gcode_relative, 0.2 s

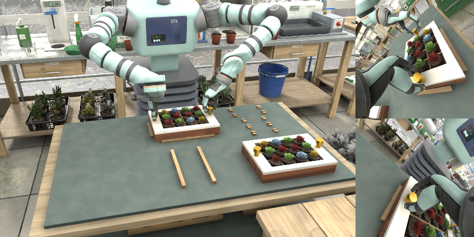R 431 -118 86, -1 1 -100, -98 17 1, 31, tips 12 17 104, 18 61 105, 3 61 105. L 430 117 85, -2 1 -100, -44 90 1, 31, tips 13 -17 105, 18 -61 106, 3 -61 105. Base. Camera 1549 -258 699, -85 18 -49, 21 98 0

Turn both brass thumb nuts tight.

T1 G91 G1 X0.0 Y-0.2 Z0.4 A0.1 B0.0 C19.7 S31.4
T2 G91 G1 X-1.1 Y0.1 Z-0.5 A0.7 B-0.4 C18.9 S31.4
